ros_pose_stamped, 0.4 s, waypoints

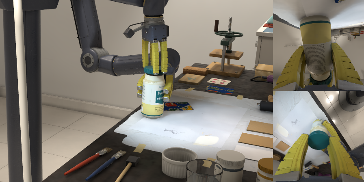R 641 144 166, 4 8 -100, -94 34 -1, 61. L 648 133 85, 51 -82 -26, 85 53 0, 70. Camera 1652 -874 515, -70 65 -29, 67 74 5
right_pose: {position: {x: 0.6406, y: 0.1437, z: 0.1659}, orientation: {x: -0.574, y: 0.818, z: 0.020, w: 0.039}}
right_gripper: {position: 0.0607}
left_pose: {position: {x: 0.6479, y: 0.1333, z: 0.0847}, orientation: {x: 0.384, y: 0.694, z: -0.295, w: 0.532}}
left_gripper: {position: 0.0701}

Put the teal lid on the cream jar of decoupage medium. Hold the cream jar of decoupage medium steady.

right_pose: {position: {x: 0.6391, y: 0.1469, z: 0.1605}, orientation: {x: -0.575, y: 0.817, z: -0.003, w: 0.039}}
right_gripper: {position: 0.0472}
left_pose: {position: {x: 0.6480, y: 0.1333, z: 0.0850}, orientation: {x: 0.384, y: 0.695, z: -0.295, w: 0.532}}
left_gripper: {position: 0.0530}
